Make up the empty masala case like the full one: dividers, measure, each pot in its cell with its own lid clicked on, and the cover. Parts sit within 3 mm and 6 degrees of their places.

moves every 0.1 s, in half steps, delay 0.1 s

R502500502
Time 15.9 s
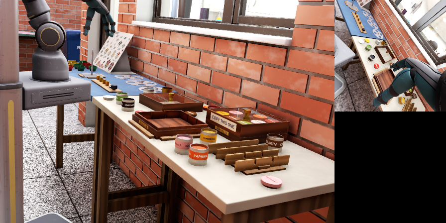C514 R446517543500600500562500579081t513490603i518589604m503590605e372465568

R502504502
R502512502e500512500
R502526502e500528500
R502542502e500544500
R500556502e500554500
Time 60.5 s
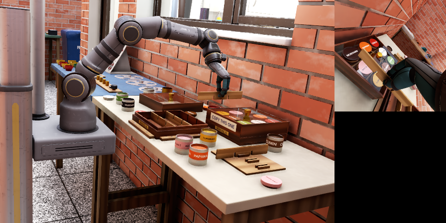C514 R555563573500600500546500411000t513533604i518546605m504546605e468513567

R492500499
R479500496
R457500492
R436498488499498498500
R410498483497498500500
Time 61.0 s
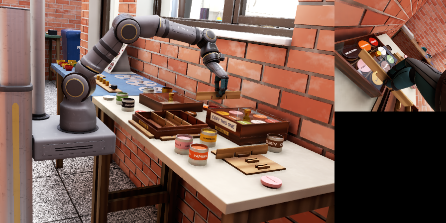C514 R553563573500600500546500411000t513533604i518546605m504546605e465511566

R389498478497498500500
R372500476497498500500
R365504474
R364512475497498500500
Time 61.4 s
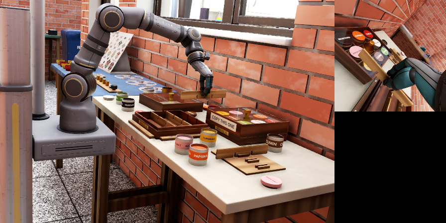C514 R534563569502600499547498412000t513533604i518546605m504546605e443501566

R368522474
R382540479497498502500
R401556482
R433566488498498501500
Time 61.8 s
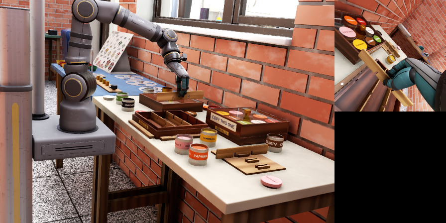C514 R514567566502600498548497412000t513533604i518546605m504546605e424499569

R464564492
R485548496
R496532498
R500516500
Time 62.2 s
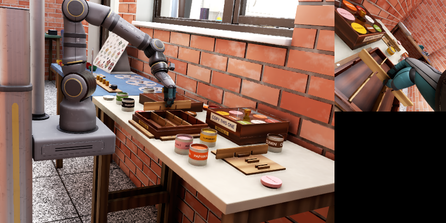C514 R507576564502600497549496413000t513533604i518546605m504546605e421500569

hold
hold
hold
R500508503495498506500
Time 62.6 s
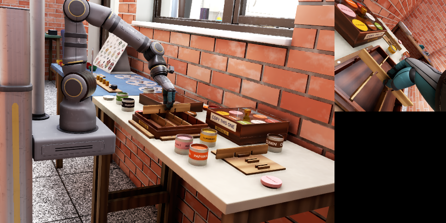C514 R507578564502600497549496413000t513533604i518546605m504546605e422499569

R499514506493494510500
R501516504493494510500
R502512503495496506500
R502510499
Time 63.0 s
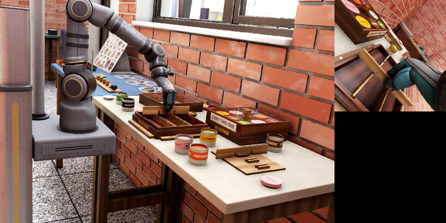C514 R507580565498600494551496414000t513533604i518546605m504546605e424499569

R503506498
R504506495
R504504495
R505504496
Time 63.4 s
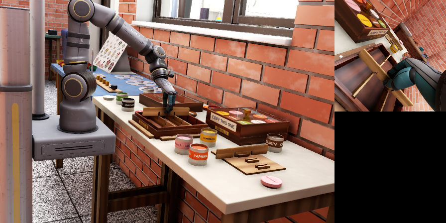C514 R507581565497600493551495414000t513533604i518546605m504546605e426499569

R504506499502500499500
hold
R501506502502500496500
R501504502
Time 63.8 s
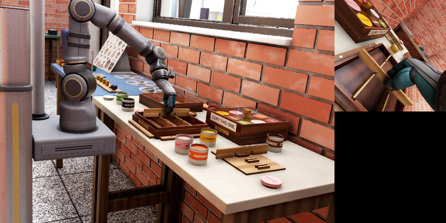C514 R508582564498600494551496414000t513533604i518546605m504546605e426499569

R500504503502500496500
R500504503
R498504504
R498506501502500499500
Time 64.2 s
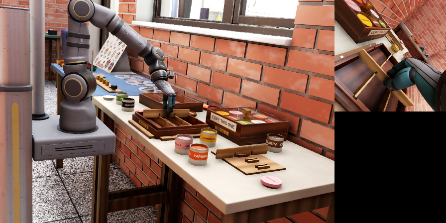C514 R507582565500600494551495414000t513533604i518546605m504545605e426499569

R499506498500500497500
hold
R502502499502500499500
hold
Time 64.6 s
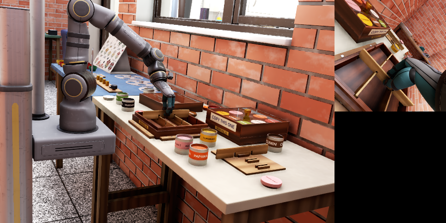C514 R507583565501600495551495414000t513533604i518546605m504545605e425499569

R502500499
hold
hold
R502508499499500498500
R500516500
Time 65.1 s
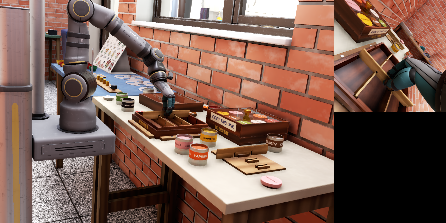C514 R507583565501600495551496414000t513533604i518546605m504545605e425499569

R500524500
R501526502502500499500
R503524500
R502520499
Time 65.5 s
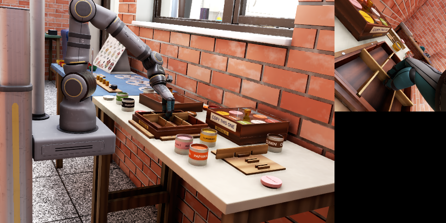C514 R507587565502600495551495414000t513533604i518546605m504545605e428499569

hold
hold
R500504500
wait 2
Rt501509497i499495498m500497498
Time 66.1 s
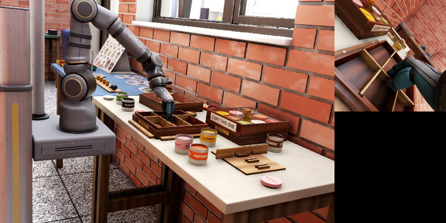C514 R507589565502600496551495414000t513533604i518546605m504545605e428499569

R502502499t500503499i500498499m500499499
R502500499t500499500i500501500m500501500
R502498499t500499500i500501500m500501500
R500488500t500498500i500502500m500502500
R500472500t500498500i500502500m500502500
R503446498t500494500i500506500m500506500
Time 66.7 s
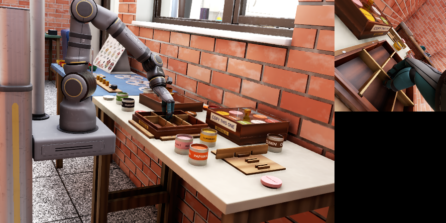C514 R507588565502600496551495414005t513530604i518548605m504548605e428499569

R508428491t500494500m500507500
R530426467500502500500
R553438440i500502500
R575454414501502502500
